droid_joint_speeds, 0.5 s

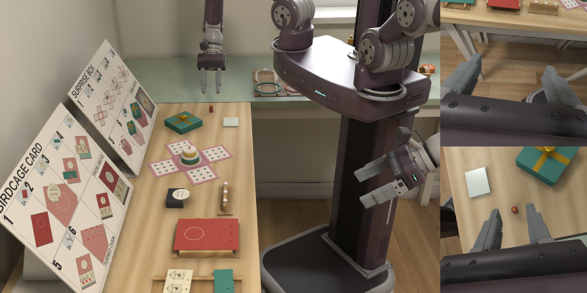R joints 70 41 24 108 48 41 9, 246 -389 876, 33 49 -80, 82 -57 0, 39. L joints 81 42 18 123 66 54 -6, 253 365 933, 68 -46 -57, -59 -81 -4, 94. Torso joints 742. Base. Camera 947 995 1592, -40 -75 -52, -88 48 -3

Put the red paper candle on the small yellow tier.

[-0.10, 0.17, 0.17, -0.14, 0.31, -0.13, -0.27, 0.59, 0.00, 0.00, 0.00, 0.00, 0.00, 0.00, 0.00, 0.00, 0.000, 0.000, 0.000, 0.000]
